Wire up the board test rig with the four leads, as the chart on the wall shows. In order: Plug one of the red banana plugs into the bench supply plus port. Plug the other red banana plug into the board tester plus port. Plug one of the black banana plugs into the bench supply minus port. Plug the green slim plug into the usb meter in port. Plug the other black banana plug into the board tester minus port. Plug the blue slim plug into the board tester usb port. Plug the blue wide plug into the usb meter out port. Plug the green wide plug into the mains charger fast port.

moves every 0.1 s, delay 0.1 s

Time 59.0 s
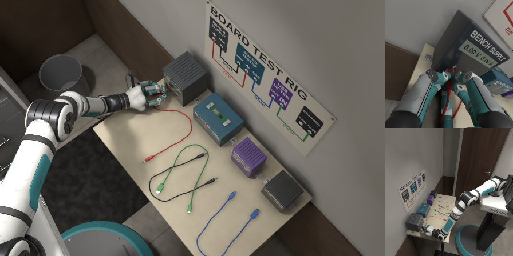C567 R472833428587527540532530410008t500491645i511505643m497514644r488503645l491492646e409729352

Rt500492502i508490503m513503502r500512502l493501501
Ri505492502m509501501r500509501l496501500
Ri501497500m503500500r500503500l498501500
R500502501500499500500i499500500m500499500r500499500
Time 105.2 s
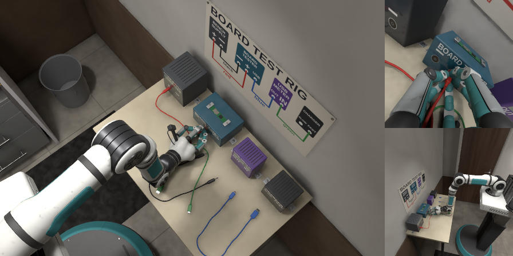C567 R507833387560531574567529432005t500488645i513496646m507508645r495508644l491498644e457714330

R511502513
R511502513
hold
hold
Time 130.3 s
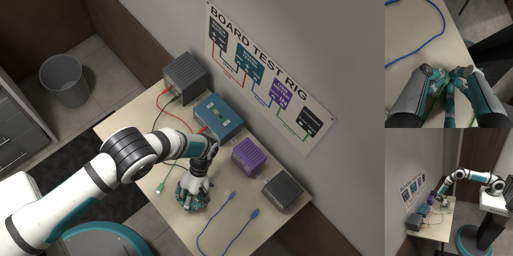C567 R496838320480581445419518556016t500483643i514495643m508512643r493516644l486492644e464703321

hold
Rt500499501m500501501l502504499
Rt500497502i503499502m502503502r498498500l498503500
R500500501t500495503i506498504m504506503r495501502l494501502
R500499501t500494502i508497504m505506503r494503502l492501502
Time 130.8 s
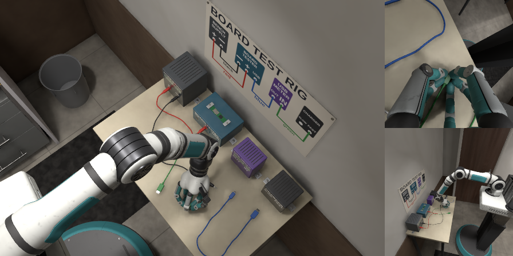C567 R496838320480581445419518556019t500481645i516495644m509513644r492516645l485492645e464703321

R500499501t500500501i502499502m501501502r495501502l496502502
Rt500504500i496501500m498498501l497502501
R500502501t500505500i495502500m497496500
Rt500505500i495502500m497496500
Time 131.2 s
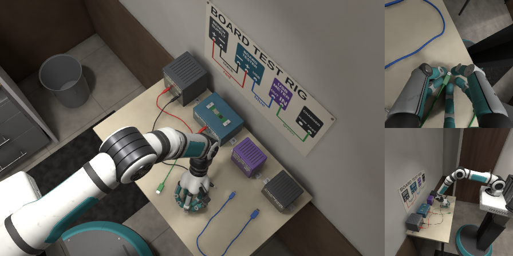C567 R496838320480581445419518556023t500481646i518494647m511516647r490518646l481492646e464703321

R500503501t500505500i495502500m497496500
Rt500501500i498501499m499498499r499498500l500502500
Rt500502498i495502496m497495496r501494498l504504498
Rt500503497i494502496m496495496r502493497l506504497
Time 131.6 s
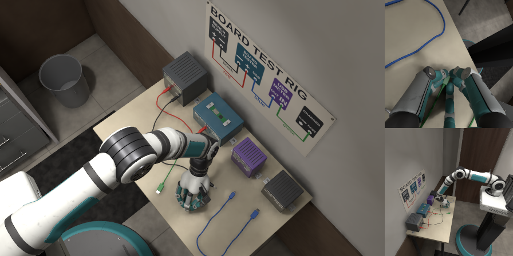C567 R496838321480581445419518556016t500485646i513496646m508512646r491517646l482492645e464703321

Rt500504498i494502497m496495497r503492497l507505497
Rt500503499
Rt500501500i498501500m500498500r500495499l503504499
Rt500499501i501500501m501500501r498497500l500504500
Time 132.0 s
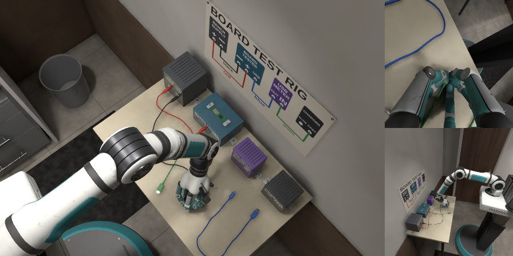C567 R496838320480581445419518556010t500488645i510497644m505509644r493515645l485492645e464703321

Rt500499500m501500500r498497499
hold
R499500501t500503498i496501497m498497497r500494497l504505497
Rm498496497r501493497
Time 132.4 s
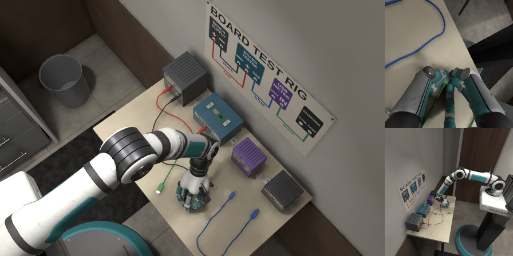C567 R496838320480581445419518556013t500486645i511496645m506510645r492516645l485492645e464703321

Rm498496498
Rt500499501i501500501m501500501r499497500l500503500
hold
Rr499496499
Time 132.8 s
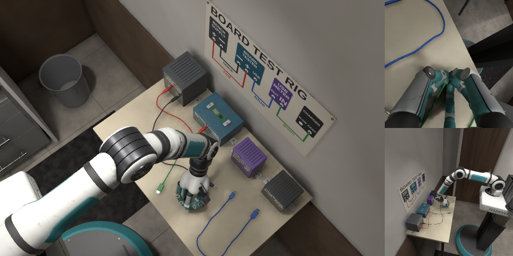C567 R496838321480581445419518556012t500487645i510496645m506509644r492516646l485492645e464703321

R500500501t500503498i496502497m498496498r501493497l504505497
R500498501t500504497i494502496m497495496r502492496l506506496
R500495500t500504498r502492496
R500492500t500499501i501500501m501500501r498497500l500503500
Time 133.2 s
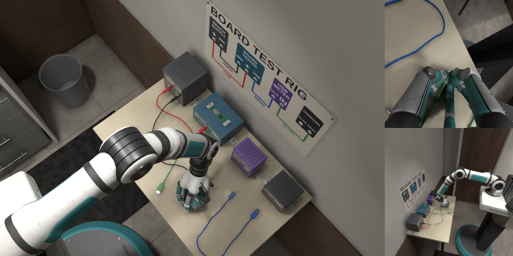C567 R496837321480581445419518556010t500488644i509497644m505508643r493516645l486492645e464702321

R501488502500497500500i501500501m502501501r498497499
R504483505500490500500
R508477508500483500500t500501499i498501499m500498499r500495498l502504498
R511471509500477500500t500504498i494502496m497495497r503491496l506506496
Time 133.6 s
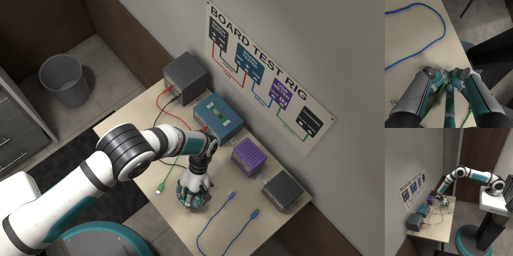C567 R497831321485581443414518548013t500487645i511496645m506510644r492516645l484492646e462695321

R513468510500473500500t500504498
R513469510499472500500t500501499i498501499m499498499r500494498l503504498
R513476510499472500500t500499501i501500501m502500501r498497500l500504500
R512485509499472500500
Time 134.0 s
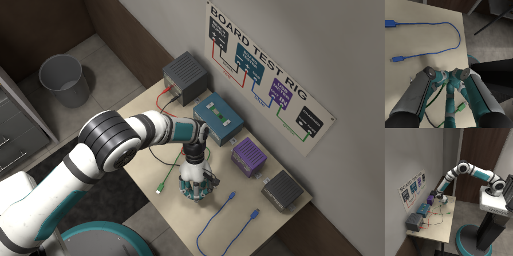C567 R503818325509581442402518511010t500488645i510497644m505509644r493515645l486491645e455683323

R512491508499472500500m501500500
R512494508500472499500t500503498i496501497m498496497r501493496l504505497
R512496508500473499500t500504497i494502496m497495496r502491495l506505496
R512497508500473500500r502492496
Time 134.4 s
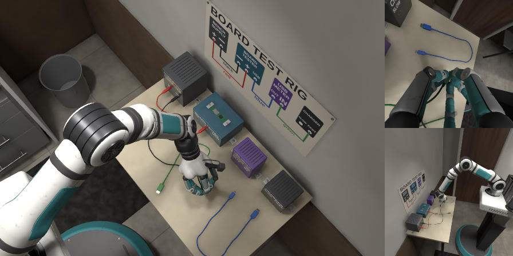C567 R510814329532581450407519469010t500488645i510496644m505509644r493515645l485492645e451676322

R513496508499472500500t500499501i500500501m501500501r498497500l500504500
R513496508499472499500i501500501
R513496508500472499500
R513497507500472500500t500501499i498501498m500498499r500495498l502504498
